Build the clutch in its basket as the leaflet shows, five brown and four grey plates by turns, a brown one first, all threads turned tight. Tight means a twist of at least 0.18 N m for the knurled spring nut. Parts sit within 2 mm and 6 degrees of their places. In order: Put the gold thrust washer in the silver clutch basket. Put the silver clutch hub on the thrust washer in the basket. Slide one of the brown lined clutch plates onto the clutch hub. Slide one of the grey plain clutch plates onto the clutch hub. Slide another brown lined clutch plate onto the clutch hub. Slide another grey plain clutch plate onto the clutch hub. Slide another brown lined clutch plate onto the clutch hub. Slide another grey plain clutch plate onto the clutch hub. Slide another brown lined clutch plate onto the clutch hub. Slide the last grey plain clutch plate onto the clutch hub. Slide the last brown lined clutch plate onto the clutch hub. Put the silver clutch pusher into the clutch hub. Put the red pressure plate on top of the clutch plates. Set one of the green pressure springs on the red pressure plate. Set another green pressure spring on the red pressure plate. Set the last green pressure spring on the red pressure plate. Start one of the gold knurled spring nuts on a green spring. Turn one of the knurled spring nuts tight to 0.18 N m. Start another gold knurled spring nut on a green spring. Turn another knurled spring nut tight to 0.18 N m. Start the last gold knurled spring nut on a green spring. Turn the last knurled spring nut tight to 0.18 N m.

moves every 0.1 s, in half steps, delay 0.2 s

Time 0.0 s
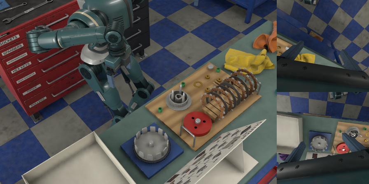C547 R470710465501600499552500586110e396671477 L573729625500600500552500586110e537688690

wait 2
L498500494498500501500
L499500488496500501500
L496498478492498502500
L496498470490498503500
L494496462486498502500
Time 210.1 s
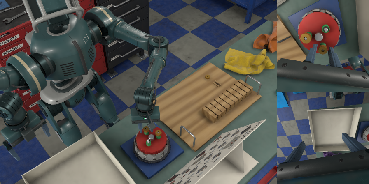C547 R398711388501600499568500573110e329671415 L493761433500600501400500499035e509710506

L500500500500454500500
L500500500500412500500
L500500500500392500500
L500500500500390500500e499500498
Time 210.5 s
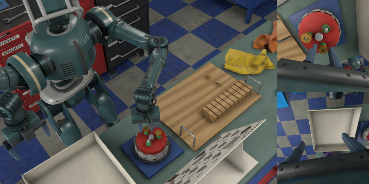C547 R398710388501600499568500573110e329671415 L493761433500600500403500477035e509711506

L500500500500390500500
L500500500500388500500
L500500500500388500500e499502498
L500500500500388500500
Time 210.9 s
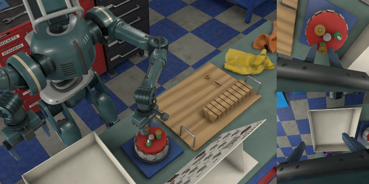C547 R398710388501600499568500573110e329671415 L493761433500600500449500414035e509711506

L500500500500390500500
L500500500500390500500e499500498
L500500500500390500500
L500500500500388500500
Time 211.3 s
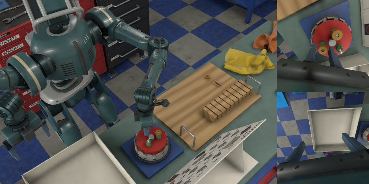C547 R398710388501600499568500573110e329671415 L493761433500600500538500408035e509712506

L500500500500388500500
L500500500500390500500e499498498
L500500500500390500500
L500500500500388500500
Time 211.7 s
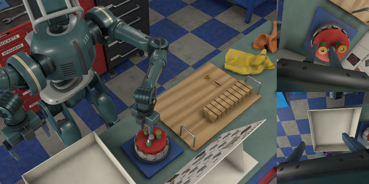C547 R398710388501600499568500573110e329671415 L493761433500600500590500456035e509712506

L500500500501388502500
L500500500501390502500
L500500500500390500500e499500498
L500500500500390500500
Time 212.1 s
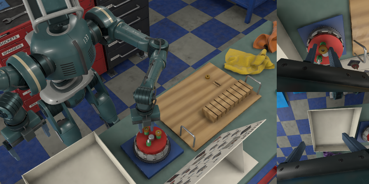C547 R398710388501600499568500573110e329671415 L493761433500600500594500535035e508714506

L500500500500390500500
L500500500500388500500
L498500501500388500500e499500498
L500500500500388500500
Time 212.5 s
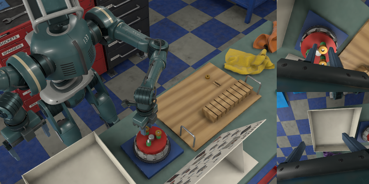C547 R398710388501600499568500573110e329671415 L493761433500600500539500592035e508715506

L502500499500388500500
L500500500500390500500
L500500500500390500500
L500500500500396500500e501500502
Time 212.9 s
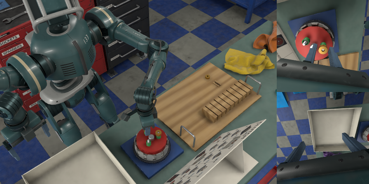C547 R398710388501600499568500573110e329671415 L493761433500600500459500591035e508716505

L500500500500434500500
L500500500500476500500
hold
L500500500500500500484
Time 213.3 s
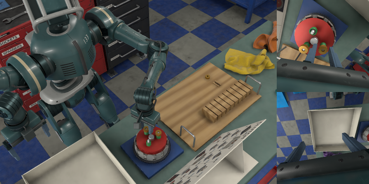C547 R398710388501600499568500573110e329671415 L493761433500600500415500552035e508716505

hold
hold
hold
hold
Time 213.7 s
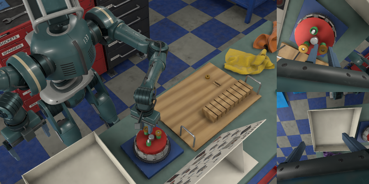C547 R398710388501600499568500573110e329671415 L493761433500600500415500552025e508716505

L500500500500500500494
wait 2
L500500500500546500500
L500500500500592500500
L500500500500610500500
L500500500500610500500
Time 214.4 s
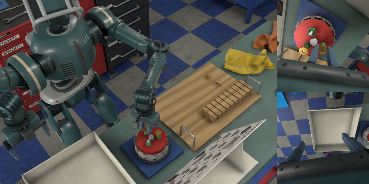C547 R398710388501600499568500573110e329671415 L493761433500600500436500577024e508716505

L500500500500610500500e502488501
L500500500500612500500
L500500500500612500500
L500500500500612500500
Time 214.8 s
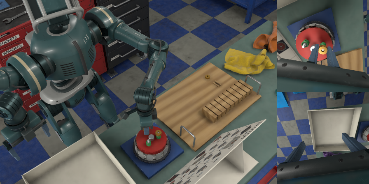C547 R398710388501600499568500573110e329671415 L493761433500600500512500599024e508714505

L500500500500610500500
L500500500500610500500e499492498
L500500500500612500500
L500500500500612500500
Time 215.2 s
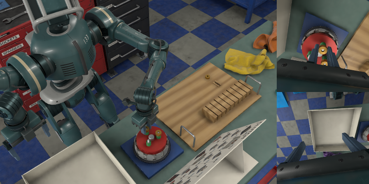C547 R398710388501600499568500573110e329671415 L493761433500600500580500560024e508714506

L499500498500610500500
L499500498500612500500e502492499
L499500498500612500500
L500500500500612500500
